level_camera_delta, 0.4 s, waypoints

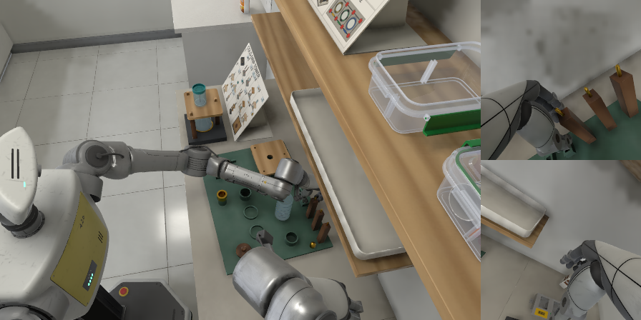R 146 671 172, 0 100 0, 100 0 1, 104, tips 9 -10 133, 25 112 135, 7 113 135, -11 113 131. L 280 1087 674, 3 100 1, -96 3 -26, 30, tips 15 -28 134, 26 -74 136, 7 -74 136, -11 -43 71. Base. Camera 1200, 0 78 62, 100 0 0

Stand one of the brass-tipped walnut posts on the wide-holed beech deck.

R500500500 L505502482500500500496t500499500i499503499m500503499r500500501 B500500500
